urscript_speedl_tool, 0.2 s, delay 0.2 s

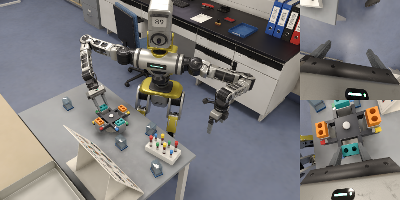R -273 1098 1246, 41 79 -45, -73 0 -68, 48. L 366 1019 1011, -3 100 -1, 69 3 72, 110. Base. Camera 1202, 1 64 77, 100 -2 0

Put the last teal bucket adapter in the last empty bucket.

speedl(in_tool([0.000, 0.000, 0.000, 0.00, 0.00, 0.00]), a=5) # right
rq_move(157) # right
speedl(in_tool([0.028, -0.009, -0.007, 0.00, -0.01, -0.04]), a=5) # left
rq_move(0) # left
set_base([0.000, 0.000, 0.00])
